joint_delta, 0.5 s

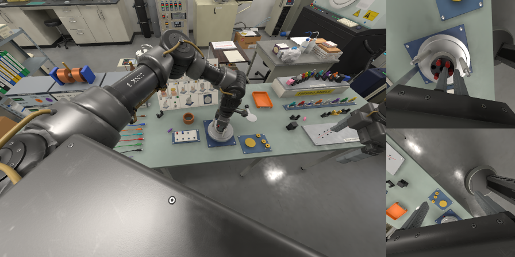R joints 130 39 -128 115 -68 23 -110, 480 -310 1181, 0 0 -100, -100 0 0, 110. L joints 93 1 -120 78 -61 9 -101, 552 58 956, 0 0 -100, -100 -2 0, 15. Torso joints 856. Base. Camera 116 29 1540, 51 23 -82, 41 -91 0

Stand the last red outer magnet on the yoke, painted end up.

R500500500500500500501500 L549521526550470521520500 B500500500
